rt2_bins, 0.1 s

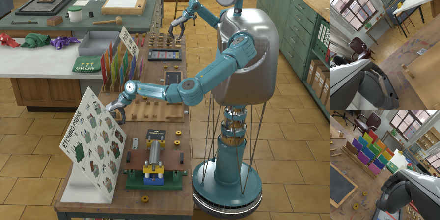R 345 -420 210, 0 0 -100, 100 0 0, 27, tips 14 26 124, 21 68 125, 4 68 125. L 638 284 27, 0 0 -100, -99 -10 0, 47, tips 15 -4 125, 15 -88 126, 6 -44 64. Base. Camera 340 1636 949, 3 -85 -53, -100 -4 0

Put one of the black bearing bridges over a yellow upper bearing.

0 128 128 128 128 128 128 182 128 128 128 128 128 128 128 128 128 128 128 146 128 128 128 170 128 128 128 128 128 128 128 128 128 128 128 128
